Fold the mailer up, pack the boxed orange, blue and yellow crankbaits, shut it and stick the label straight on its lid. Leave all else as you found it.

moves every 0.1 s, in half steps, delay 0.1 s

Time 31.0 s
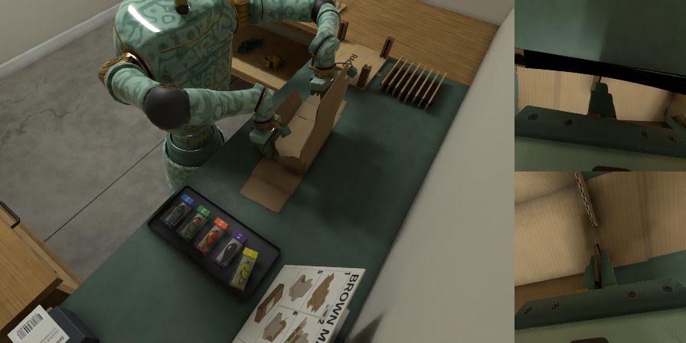C556 R513700397520597488448500414003e455613360 L559689436517596478444491418000e558646520

R502504499505500509500
R504508498511500521500
R505510497517500529500
R507512496518500531500
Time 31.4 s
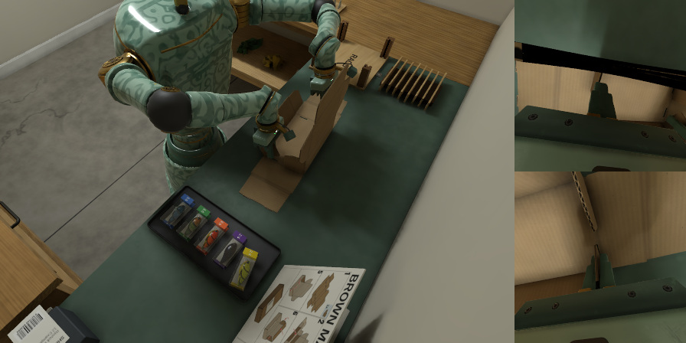C556 R513701396506600496449500414003e456617360 L559689436517596478444491418000e558646520

R507512496518502531500
R507510496518502531500
R508510498518500531500
R506508499519500533500e533548521
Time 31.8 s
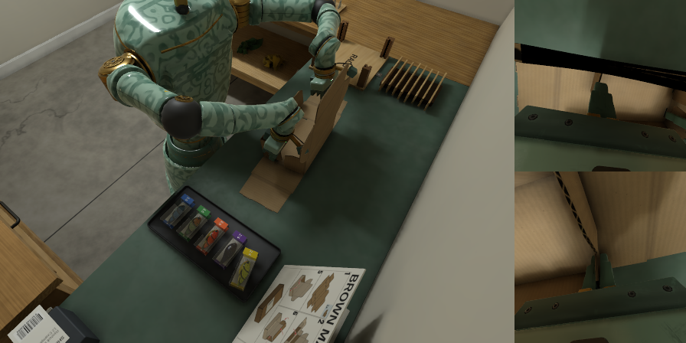C556 R514704396482598511449500414003e462625363 L559689436517596478444491418000e558646520

R506510499517502529500e530558519
R504516500514502522500e523558515
R501516502508502516500e515544512 L492494506504498503500
L478458518507496505500
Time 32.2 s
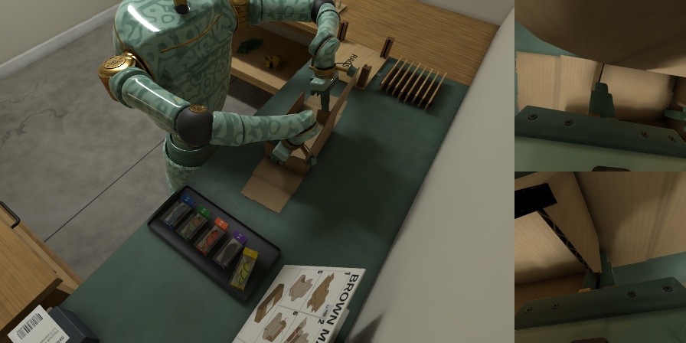C556 R515705395469593519449500414003e466634366 L559688437517596479444492417000e558645519

L466446540508494507500
L457466569508496507500
R496516500505498511500 L449496589510498506500
L444514594513498504500
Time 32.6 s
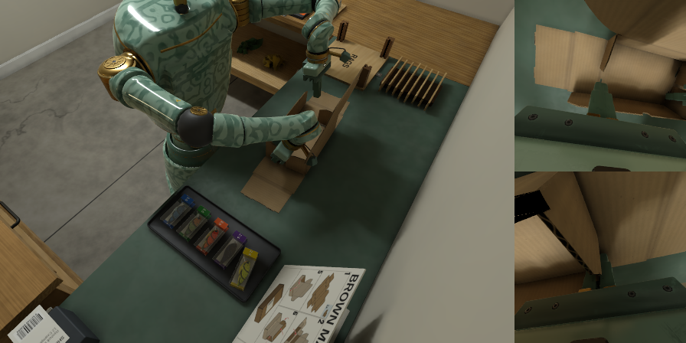C556 R516705396469593519448500415003e466635366 L549681450514598485447494415000e557638528

L446534584513498504500
L452558569511500503500
L470576547506500504500
L494582519
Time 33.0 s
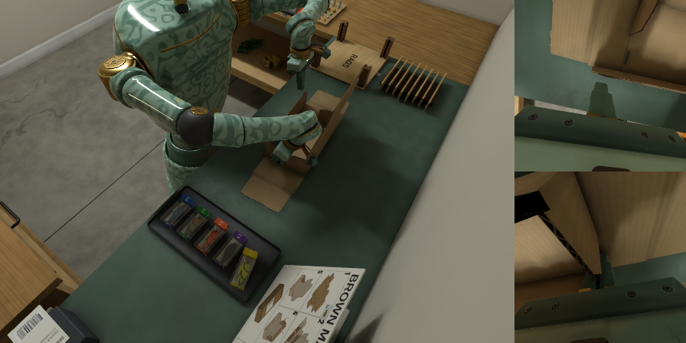C556 R516705396469593519448500415003e466635366 L539692465512599492447499415000e554641539

L526566489501500506500
L557536462499500512500
L566512444497500515500
L552502435496502518500
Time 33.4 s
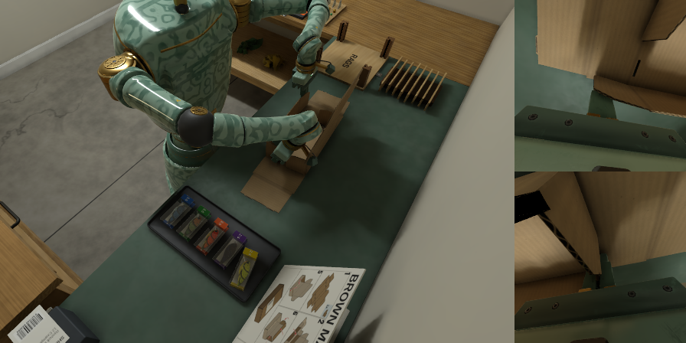C556 R516705396469593519448500415003e466635366 L548701459504600491447495415000e555647536

L529498429495502516500
L506498425495500516500
L488500428493500513500
L473500438489500510500
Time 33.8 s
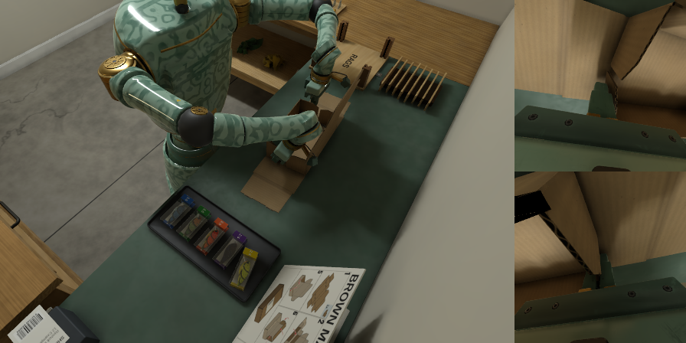C556 R516705396469593519448500415003e466635366 L550701444492599488448486416000e558649523

L458500452488498508500
L444500466490500507500e500518482
L440500479491500505500
L445500494491500505500
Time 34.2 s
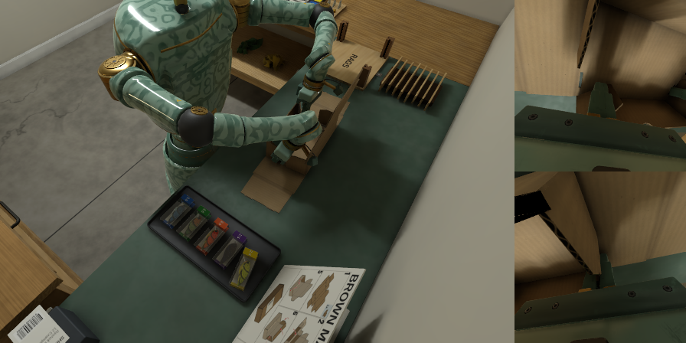C556 R516705395469593519449500414003e466635366 L539701437488597480449477417000e558652518

L463502503
L483502502497500504500
hold
hold
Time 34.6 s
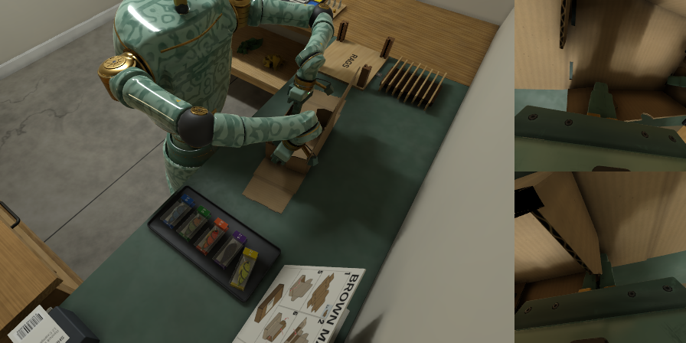C556 R516705395468593518451500413003e466634366 L534701436487596477450474418000e558653519

hold
L515460499509502495500
L538420499518502491500
R494516501 L557410507520500487500
L569426521520500487500
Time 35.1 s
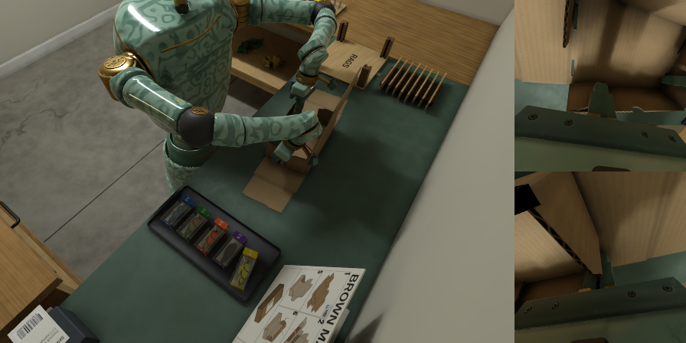C556 R516705396468593519449500414003e467635366 L539690437491598485448483416000e559642515

L578460543518500491500
L582492564514500493500
L579516576511500495500
L575528581506500495500
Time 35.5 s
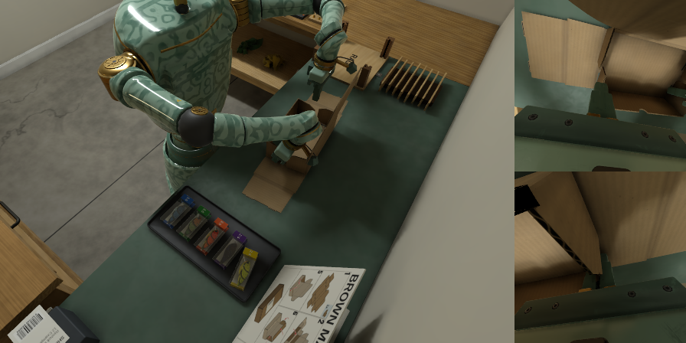C556 R516705396468593519449500414002e467635366 L555683448498600497448496415000e558637523

L566538581504500495500
L560542582
L555546582
L554550580
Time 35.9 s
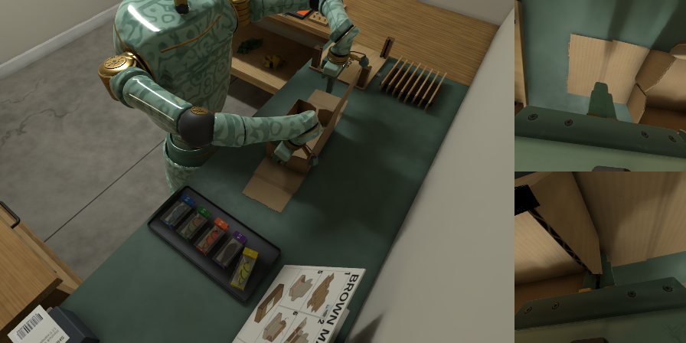C556 R516705396468593519449500414002e466635366 L569691466500600499448499415000e554642539

L546562568
L536572553
L519560528
L508540507
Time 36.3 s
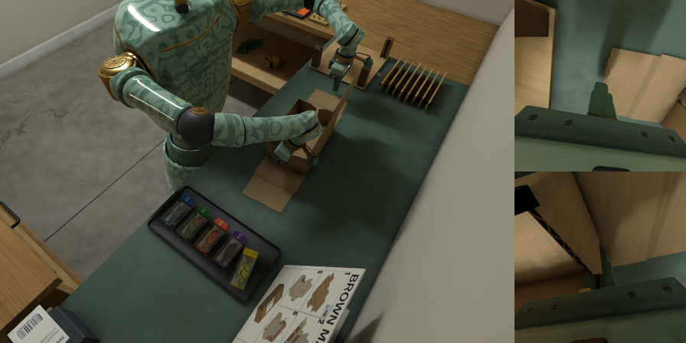C556 R516705396468593519449500414002e466635366 L577705480499600500448499415000e550647547

L502520499
L501510497
hold
hold
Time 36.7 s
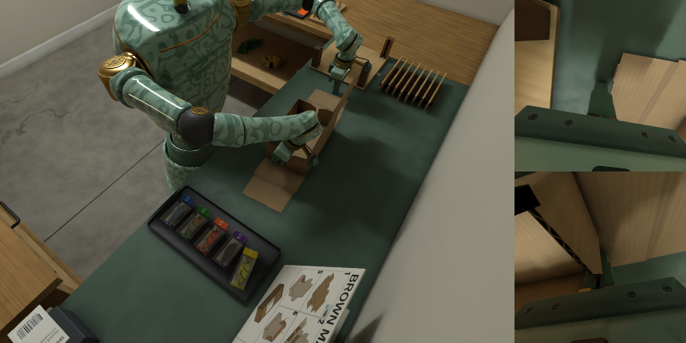C556 R516705395468593519449500414002e467635366 L578707480500600500447500415000e550648547

L491480482
L479454464
L465456439500498500500
L453478425
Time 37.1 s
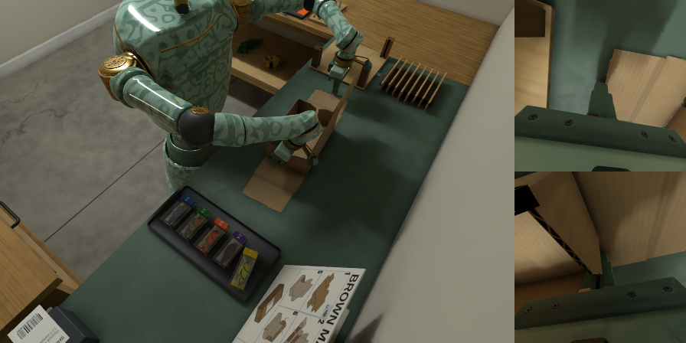C556 R516705396468593519449500414002e467635366 L575701475500600500448500415000e553646543

L449492418
L448494416501498502500
L448494416
L451494417
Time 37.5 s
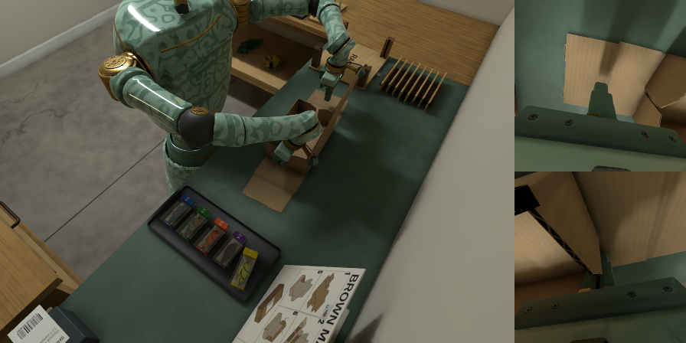C556 R516705396468593519449500414002e467635366 L563699458500600500449500414000e557645527

L451498417
L453500421
L472502449
L495502487
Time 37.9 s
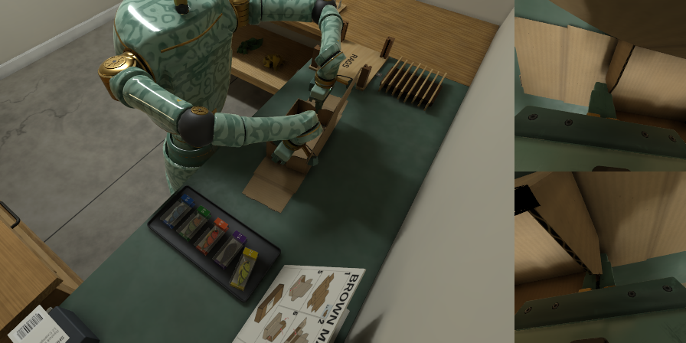C556 R516705395468593519449500414002e467635366 L553698441500600500449500414000e559644512

L521502532
L540502565e495510570
L550502580
L551502582
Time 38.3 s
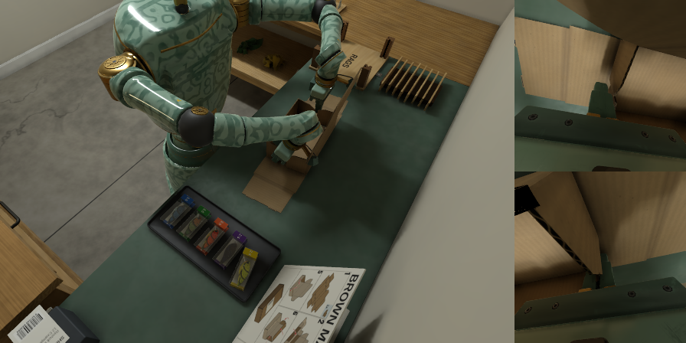C556 R516705396468593519449500414002e467635366 L558699449500600500449499414000e558646524

L550502580
L550504580
L549506578
L548508576
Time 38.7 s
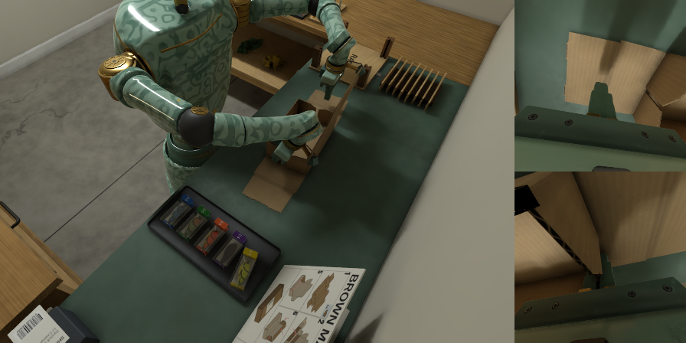C556 R516705396468593519449500414002e466635366 L569699467499600500449499414000e554646540

L544526568
L534542554499498498500
L519542528
L506532508
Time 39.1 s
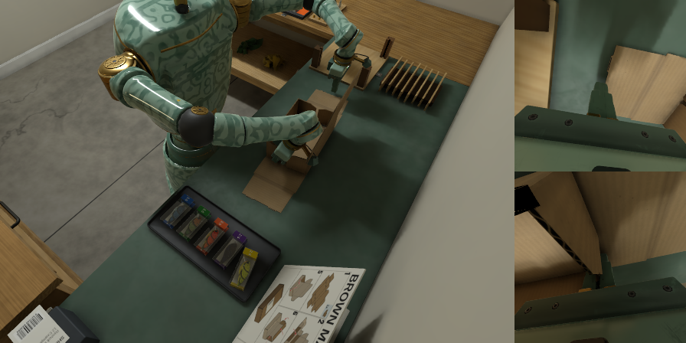C556 R516705396468593519449500414002e466635366 L577705481500600499450499414000e550647549

L501518497
hold
hold
L494510485
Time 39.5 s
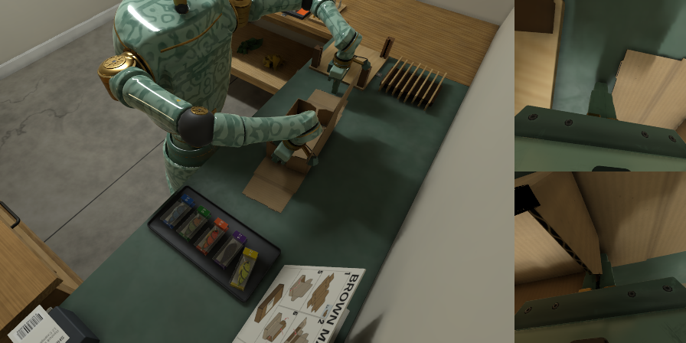C556 R516705395468593519449500414002e467635366 L577707481500600499450500414000e550648548

L489510474501500502500
L488508472
L491502478
L494488485
